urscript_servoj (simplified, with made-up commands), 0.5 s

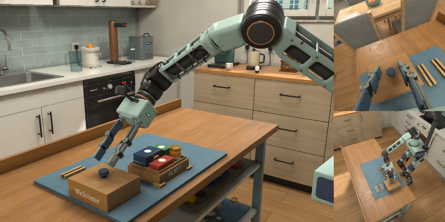R joints -49 51 -37 83 -92 -67 -113, 547 459 125, -1 74 -67, 100 1 0, 49. Torso joints 365. Base. Camera -183 973 497, 67 -69 -27, -72 -70 -1
servoj([-0.8599, 0.8926, -0.6533, 1.4440, -1.6083, -1.1657, -1.9745])
rq_move(164)
set_torso([0.365])
set_base([0.000, 0.000, 0.0000])

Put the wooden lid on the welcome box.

servoj([-0.8511, 0.9392, -0.6210, 1.4542, -1.5637, -1.1311, -2.0278])
